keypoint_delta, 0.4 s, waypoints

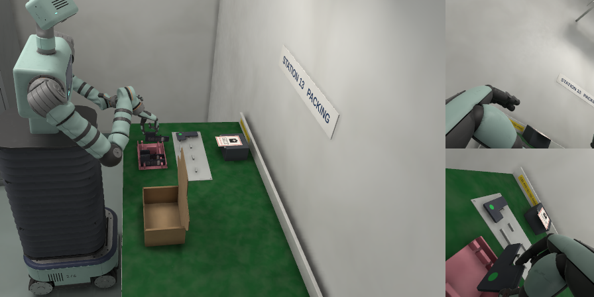R -218 1013 1442, 4 98 -20, 98 0 22, 24, tips 13 14 104, 13 63 106, 6 37 56. L -345 1026 1695, 58 -4 -82, -73 42 -54, 81, tips 13 10 103, 18 -89 104, 3 -89 105. Base. Camera 1123, 6 59 80, 99 -11 0

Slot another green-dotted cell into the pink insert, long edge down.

R472519502517496488488496482t501505500i500494499m500500500 L500500500500500500500500500 B500500500
